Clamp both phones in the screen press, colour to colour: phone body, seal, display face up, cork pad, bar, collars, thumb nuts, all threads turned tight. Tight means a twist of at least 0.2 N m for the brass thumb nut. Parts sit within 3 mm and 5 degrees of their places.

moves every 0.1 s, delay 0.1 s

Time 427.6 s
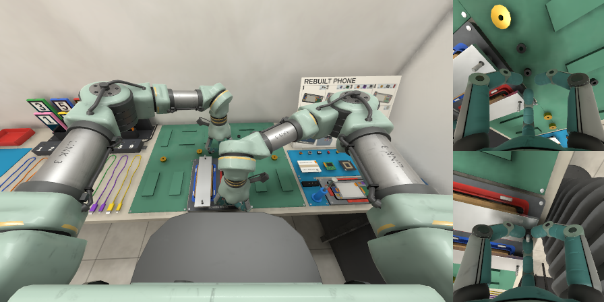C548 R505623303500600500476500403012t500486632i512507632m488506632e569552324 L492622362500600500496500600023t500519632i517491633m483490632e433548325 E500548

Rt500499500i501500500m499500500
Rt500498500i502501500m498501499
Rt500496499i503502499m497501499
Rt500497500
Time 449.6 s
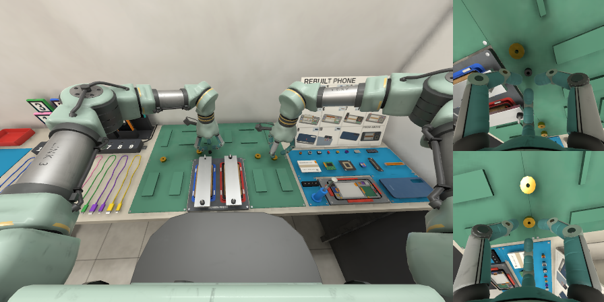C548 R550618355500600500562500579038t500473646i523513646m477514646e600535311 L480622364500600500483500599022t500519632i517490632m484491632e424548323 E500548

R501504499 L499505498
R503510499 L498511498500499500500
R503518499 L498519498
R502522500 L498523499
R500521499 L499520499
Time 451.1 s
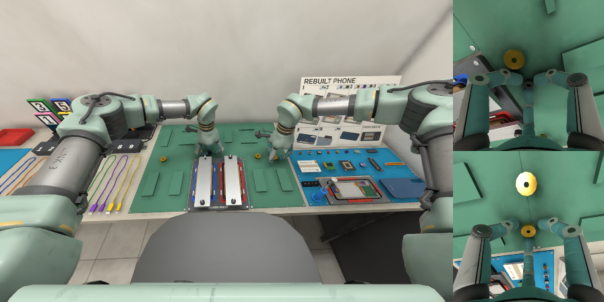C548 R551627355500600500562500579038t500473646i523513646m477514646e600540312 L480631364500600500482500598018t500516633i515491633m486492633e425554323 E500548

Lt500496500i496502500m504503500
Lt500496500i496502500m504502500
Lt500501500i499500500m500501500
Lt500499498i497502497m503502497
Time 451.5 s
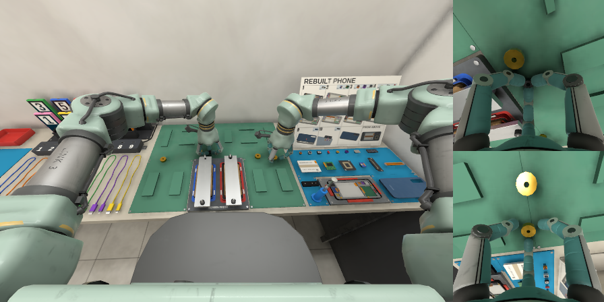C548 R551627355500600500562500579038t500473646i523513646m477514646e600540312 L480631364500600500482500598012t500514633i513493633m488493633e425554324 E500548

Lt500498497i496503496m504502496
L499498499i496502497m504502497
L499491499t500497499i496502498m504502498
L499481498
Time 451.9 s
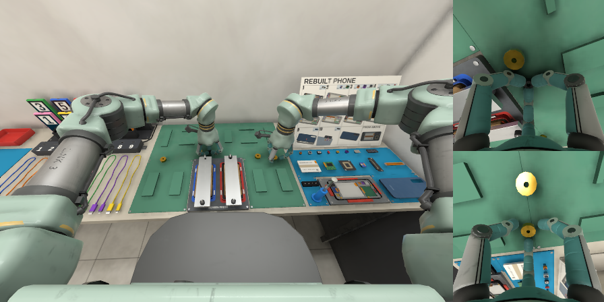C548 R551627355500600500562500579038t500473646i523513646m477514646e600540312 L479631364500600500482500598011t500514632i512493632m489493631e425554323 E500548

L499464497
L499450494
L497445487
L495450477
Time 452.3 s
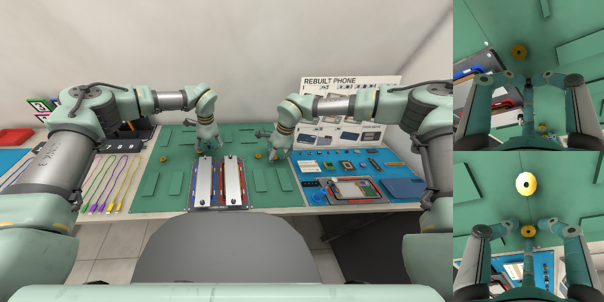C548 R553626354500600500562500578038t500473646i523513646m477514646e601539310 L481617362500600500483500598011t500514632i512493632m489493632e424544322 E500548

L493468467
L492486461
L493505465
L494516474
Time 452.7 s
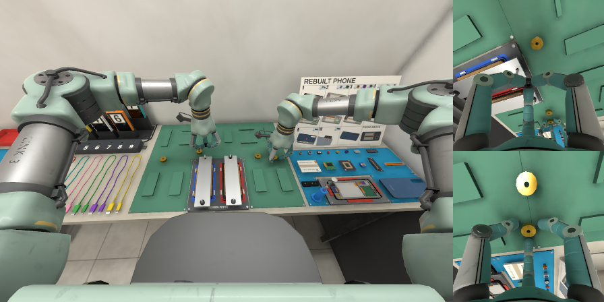C548 R551627355500600500562500579038t500473646i523513646m477514646e600540312 L477611352500600500482500598011t500514632i512493632m489493632e415540320 E500548

L497518486
L498514493
L500508497
L500505498
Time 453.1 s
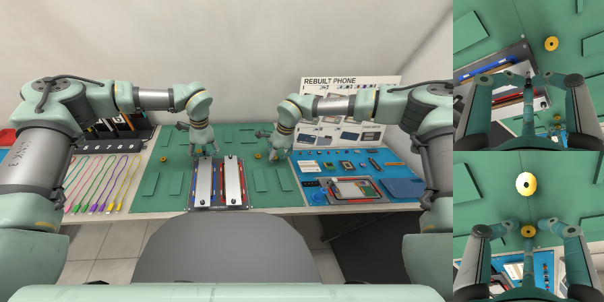C548 R551627355500600500562500579038t500473646i523513646m477514646e600540312 L477616349500600500482500598011t500514632i512493632m489493632e414543320 E500548

hold
hold
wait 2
L500500500
L500501500
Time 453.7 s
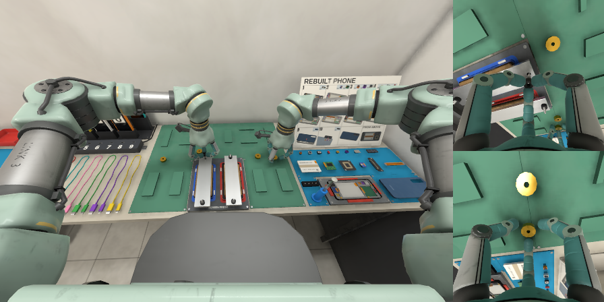C548 R551627355500600500562500579038t500473646i523513646m477514646e600540312 L477617349500600500482500598011t500514632i512493632m489493632e414544320 E500548

L501504500500500499500
L500507500
L500510499
L499511499
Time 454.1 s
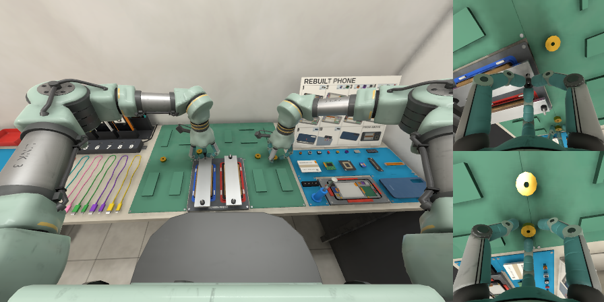C548 R551627355500600500562500579038t500473646i523513646m477514646e600540312 L477619349500600500482500598011t500514632i512493632m489493632e414546320 E500548

L499511499
L500509499
L500506499
hold
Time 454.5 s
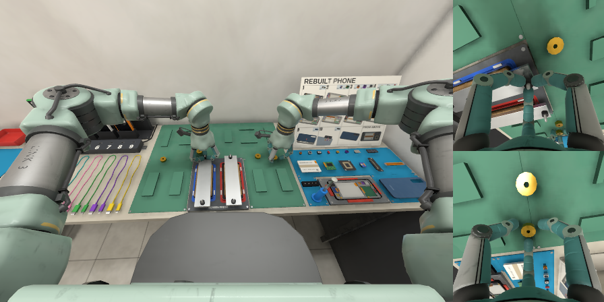C548 R551627355500600500562500579038t500473646i523513646m477514646e600540312 L477623349500600500482500598011t500514632i512493632m489493632e414548320 E500548

Lt500497498i497503498
hold
hold
Rt500505500i496498500m504498500 Lt500499499i498501499m502501499
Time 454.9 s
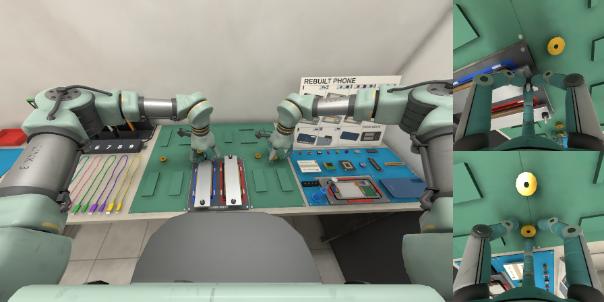C548 R551627355500600500562500579038t500473646i523513646m477514646e600540312 L477623349500600500482500598011t500514632i512493632m489493632e414548320 E500548

Lt500500501i499500500m500501500
Ri496498500 Lt500502500i501499500m499499500
Rt500505500i496498500m504498500 Lt500503500i502498500m497498500
Ri496498500m503498500 Lt500504499i503498499m497498499
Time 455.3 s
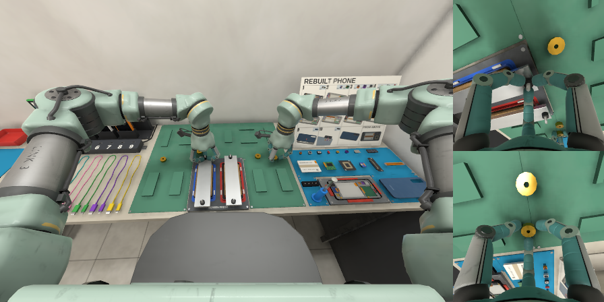C548 R551627355500600500562500579028t500478646i519511646m481512646e600540312 L477623349500600500482500598015t500516632i514492632m487493632e414548320 E500548

Rt500504500i497498500m504497500 Lm497498500
Rt500505498i493496497m507496497 Lt500502500i502499500m497499500
Rt500511495i486491493m514492493 Lm498499501
R499495498500499499500t500512494i485491491m514492492 L500495499
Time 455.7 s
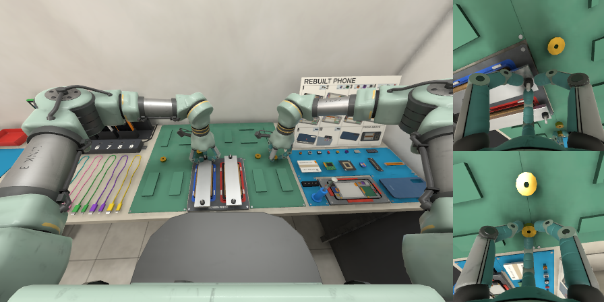C548 R551627355500600500562500579020t500482646i516509646m484509646e600540312 L477623349500600500482500598021t500519632i516491632m484491632e414548320 E500548

R498489497t500510495i487492493m512493493 L500488499
R492483491500491500500m512493494 L500482499
R483479480500479500500 L499479499
R472478468500464500500i487492493 L499483499
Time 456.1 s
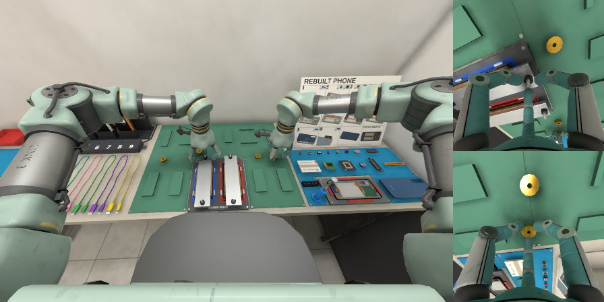C548 R549623353500600500555500583019t500482646i515509646m484509646e600538311 L477619349500600500482500598022t500519632i516491632m484491632e414546320 E500548

R463479457500453500500t500510495m513493493 L499489498
R457481451500446500500
R454483448500443500500t500511495i486492492m514493493
R453484446500442500500
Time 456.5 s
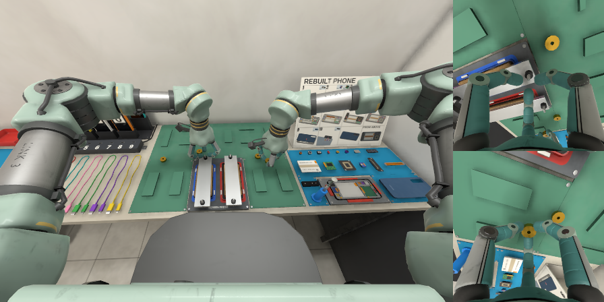C548 R537617339500600501504499600019t500483645i515509646m484509646e596531312 L477617349500600500482500598022t500519632i516491632m484491632e414544320 E500548

R453485446499442500500i485491492m515492492
R453485446499442500500
R453485446499442500500
R453486446500443500500
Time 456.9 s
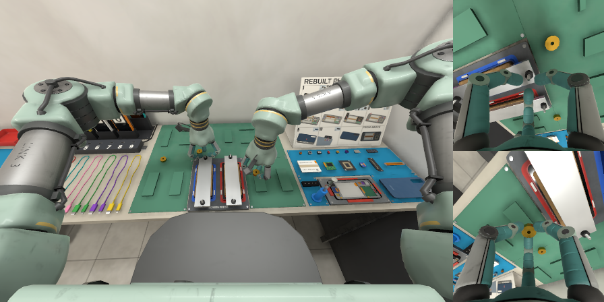C548 R522613322500600500443500582019t500483645i515509646m485509645e585525315 L477617349500600500482500598022t500519632i516491632m484491632e414544320 E500548

R454488446500443500500
R459493451500449500500m514493493
R466498459499459500500
R476504472499473500500
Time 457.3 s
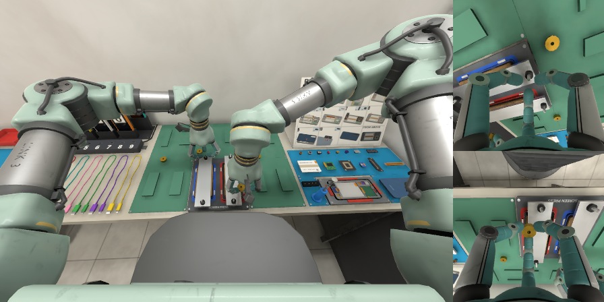C548 R508610307500600501407500537019t500483645i515509646m485509646e570520319 L477617349501600500482500598022t500519632i516491632m484491632e414544320 E500548

R487507484
R495508493500494500500
R499506497
hold
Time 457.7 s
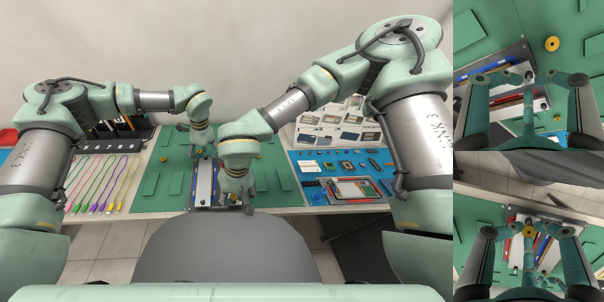C548 R505612303501600500403500524019t500483645i515509646m485509646e564522320 L477617349501600500482501598022t500519632i516491632m484491632e414544320 E500548

R500501499
hold
hold
R501499499
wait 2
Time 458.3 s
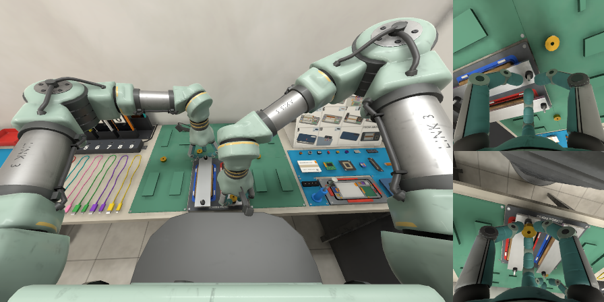C548 R505613303500600500403500524019t500483645i515509646m485509646e564522320 L477617349501600500482500598022t500519632i516491632m484491632e414544320 E500548

hold
hold
L501498500
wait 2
L501499499
hold
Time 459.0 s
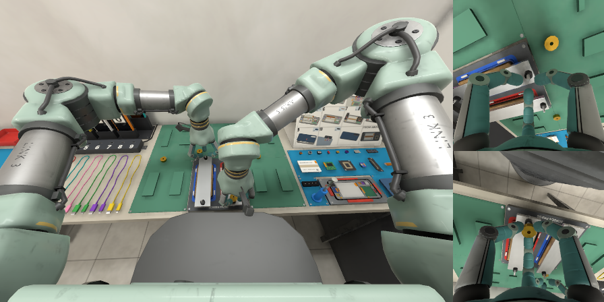C548 R505613303500600500403500525019t500483645i515509646m485509646e564522320 L477617349501600500482500598022t500519632i516491632m484491632e414544320 E500548

hold
Lt500503503i503498503m497498503
Lt500515511i514492512m486492511
Lt500535516i534480517m467481516
Lt500551512i547473512m454473512
Lt500542504i541476503m459476503
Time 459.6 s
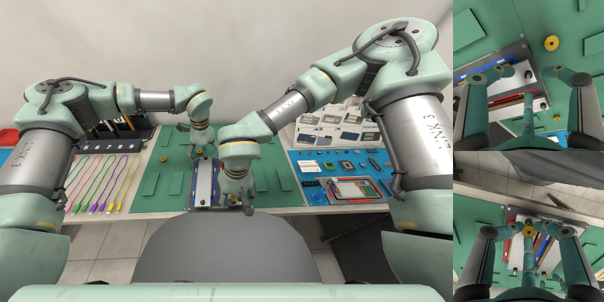C548 R505613303500600500403500525019t500483645i515509646m485509646e564522320 L477617349501600500482500598090t500553649i546473650m454474649e414544320 E500548

Lt500529498
hold
hold
Lt500502499
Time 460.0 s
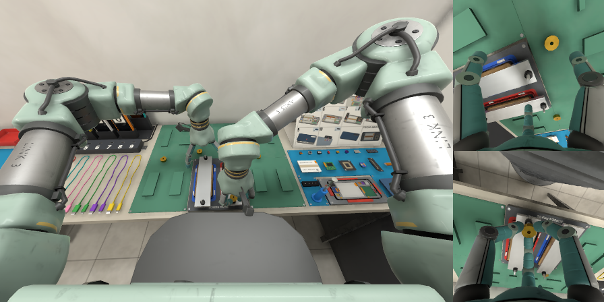C548 R505613303500600500403500525019t500483645i515509646m485509646e564522320 L477617349501600500482500598142t500581647i570459647m430459647e414544320 E500548

R500499499500497500500
R501501500500492501500
R501502500500490501500
R501504500500492501500
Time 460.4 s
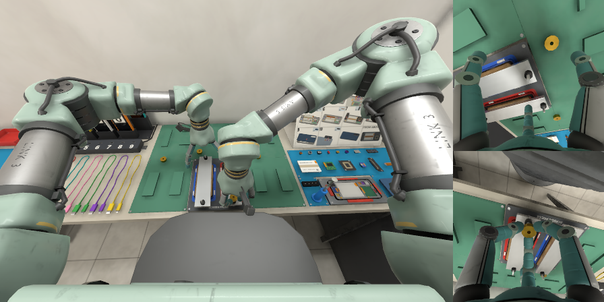C548 R505613303500600500402500519019t500483645i515509646m485509646e564522320 L477617349501600500482500598142t500582646i570459647m429459647e414544320 E500548

R501506499
R501508499
R501507499
hold
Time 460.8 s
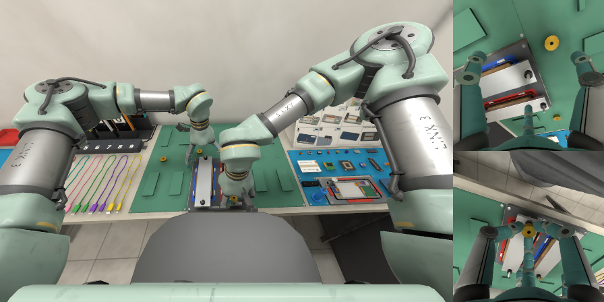C548 R505616303500600500401500515019t500483645i515509646m485509646e564524321 L477617350501600500482500598142t500582646i570459647m429459647e414544320 E500548

R500501499
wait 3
L497492499501497500500t500495500i497502500m503502500
L491485499501493500500t500487500i490506500m510506500
L476479501500484500500m510506500
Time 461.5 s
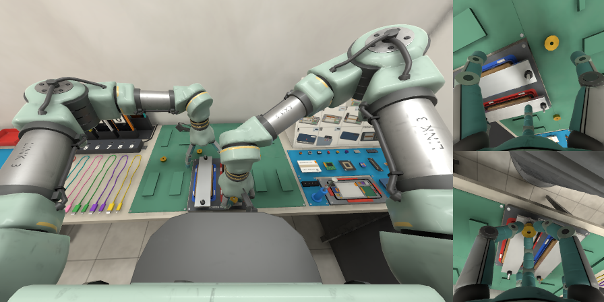C548 R505616303499600500401499515019t500483646i516509646m485509645e564524321 L477616350500600500481500598142t500579647i568460647m431460647e413543320 E500548

L459479501500476500500t500490500i492505499m509505500
L444484502499469500500t500494500i492505499m509505499
L435489503500465500500t500495500i491505500m509505500e453495475
L431495503500464500500t500496500i490506500m510506500
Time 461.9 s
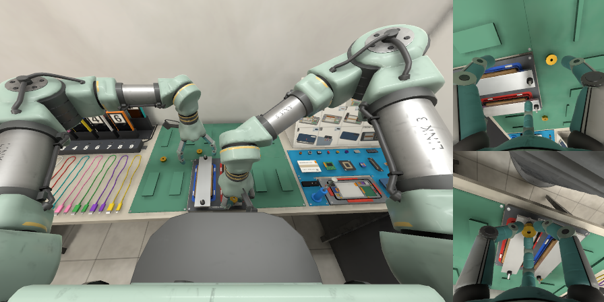C548 R505616303499600500401499515019t500482646i516509646m485509645e564524321 L464610350501600500456500590114t500565647i556468647m444468647e401541314 E500548

L430499503500463500500t500494500i490506500m510506500
L431504503500464500500t500493500i490506500m510506500
L436509502500465501500t500492500i490506500m510506500
L450515501499472501500t500492500i490506500m510506500
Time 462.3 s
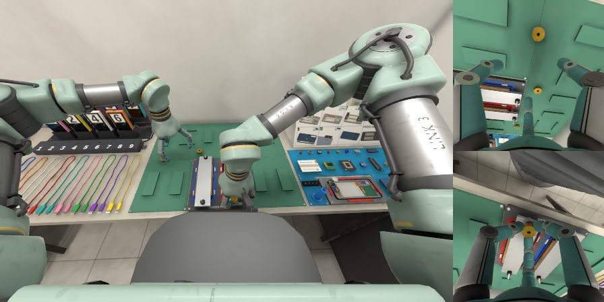C548 R505616303500600500401500515019t500482646i516509646m485509645e564524321 L442610352501600500424501565091t500558647i545474647m456475647e387542305 E500548

Rt500510496i485492492m514494493 L466519501500480501500t500492500i490506500m510506500
L482517500500489500500t500492500i489506500m511506500
L493513500t500490500i489506500m511506500
L499507499t500488500i489506500m510506500
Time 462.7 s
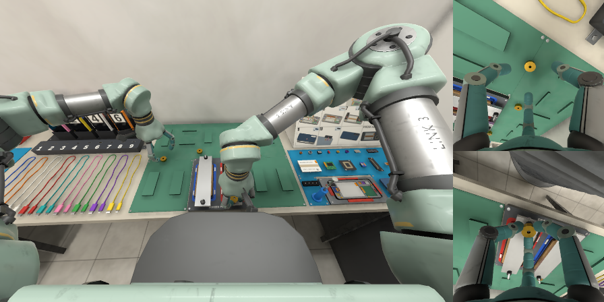C548 R505616303500600500401500515019t500482646i515509646m485509645e565524321 L431616352501600500412501547066t500548647i533481647m468481647e383546301 E500548

Ri486493492m513495493 L501504499t500488500i495503500m505503500
Lt500488500i496502500m504502500
Ri486493493m513495494 Lt500494500
Lt500494498i489506496m511506496
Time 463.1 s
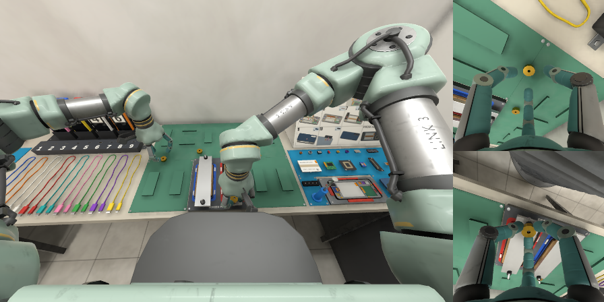C548 R505616303500600500401500515019t500482646i516509646m485509645e564524321 L430617352501600500411501546044t500533647i525486647m475486647e383546301 E500548

Ri486492492 Lt500496500i499501500m501501500
Lt500493498i493504497m507504497
Lt500487496i487508494m513508494
Lt500499500i501500500m499500500
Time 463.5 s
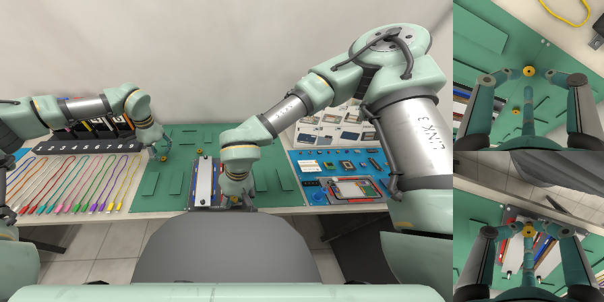C548 R505616303500600500401500515019t500482646i516509646m485509645e564524321 L430617352501600500411501546030t500527645i519489645m482489645e383546301 E500548

Lt500503502i507496503m492496503
L501502500
L502507500500500501500i506496502m494496502
L502515501
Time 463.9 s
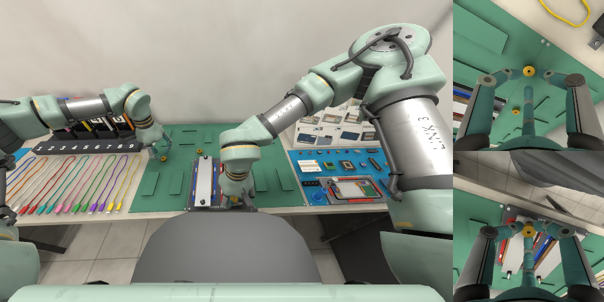C548 R505616303500600500401500515019t500482646i515509646m485509645e564524321 L430618352501600500411501546035t500527646i522488646m478488646e383547301 E500548

L502520500
L501521499
L501517499
L501510499
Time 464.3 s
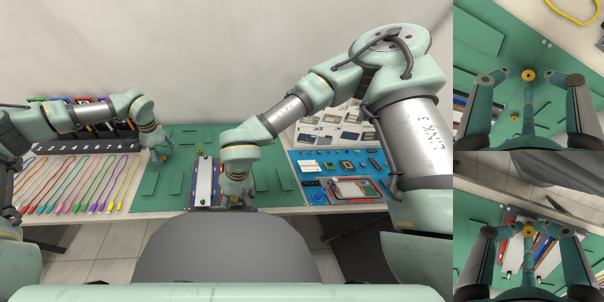C548 R505616303500600500401500515019t500482646i516509646m485509645e564524321 L431624353500600500411500547038t500527647i523486647m477487646e384550302 E500548

hold
hold
L500499499
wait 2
Lt500495500i496503500m504502500
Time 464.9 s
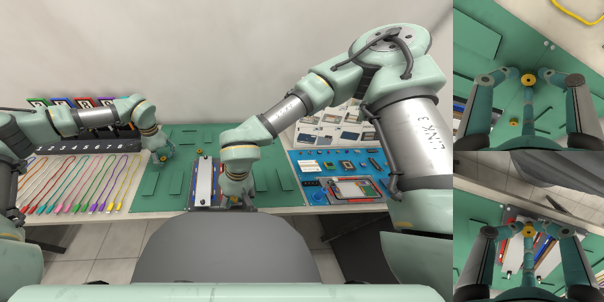C548 R505616303500600500401500515019t500482646i516509646m485509645e564524321 L431626353500600500411500546038t500527647i523486647m477487646e384551302 E500548

hold
Ri486493493m513494494 Lt500495500i496503500m504502500
Lt500495500i495502500m504503500
Lt500496500i496502500m504502500
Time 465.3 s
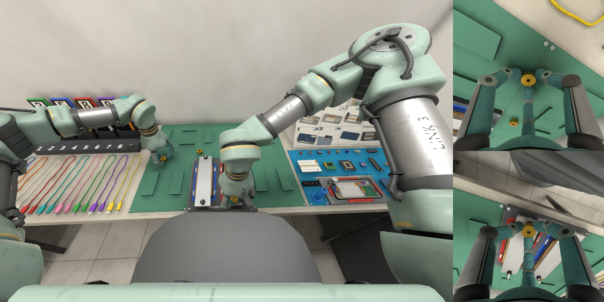C548 R505616303500600500401500515019t500482646i515509646m485509646e564524321 L431626353500600500411500546027t500521647i519489647m481489646e384551302 E500548

Lt500497499i496502499m504502499
Lt500491496i489507494m511506495
Lt500490495i487508493m512507493
L502495499t500491497i489507495m510506495
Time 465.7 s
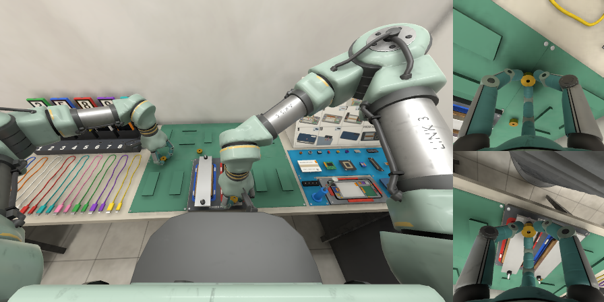C548 R505616303500600500401500515019t500482646i516509646m485509646e564524321 L431626353500600500411500546020t500518646i516491646m484491646e384551302 E500548

Ri487494493m512495494 L503489499t500492497i489506495
L512482498500495500500m510506495
L525476497500487500500i489505495
L542474496500477500500i490505496m509506496
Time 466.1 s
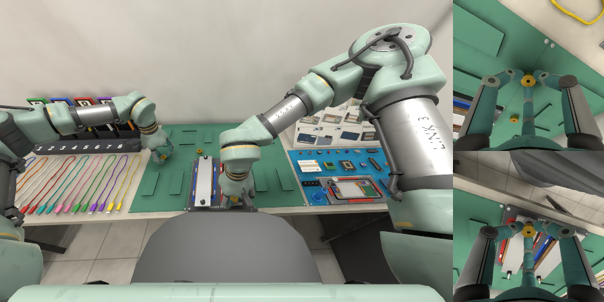C548 R505616303500600500401500515019t500482646i515509646m485509646e565524321 L433622352500600500409500543020t500518646i516491646m484491646e385549303 E500548

L555474496500470500500
L564475495500466500500t500493497i491504496m508505496
L568476495500464500500i490505495m509506496
L569478494500464500500t500492497m510506495
